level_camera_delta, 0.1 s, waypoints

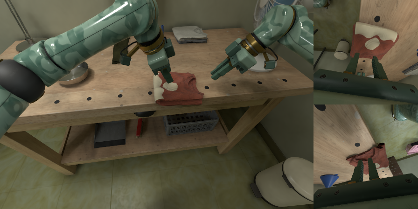R 214 315 407, -52 85 8, -17 -1 -99, 14. L 38 287 371, 38 90 19, -11 -16 98, 36. Base. Head 0 50. Camera 1279, 0 77 64, 100 0 0

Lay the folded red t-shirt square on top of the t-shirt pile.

R498498506508489494500 L502502494509501502502 B499500500 E501498
